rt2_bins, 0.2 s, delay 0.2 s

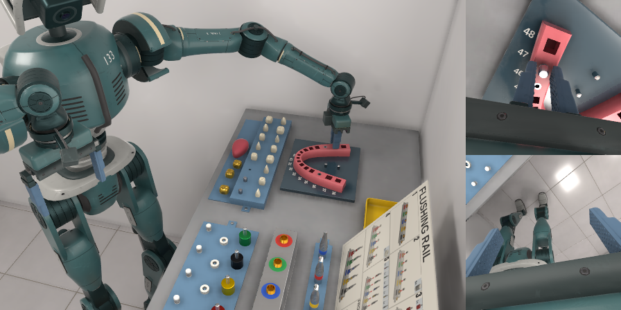R 358 -213 370, 0 0 -100, 0 -100 0, 110. L 448 609 57, 0 0 -100, 71 -70 0, 19. Base. Camera 997 -460 923, -54 58 -62, 74 67 -3

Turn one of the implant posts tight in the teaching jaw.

0 128 128 128 128 128 128 0 128 128 128 128 128 212 212 128 128 128
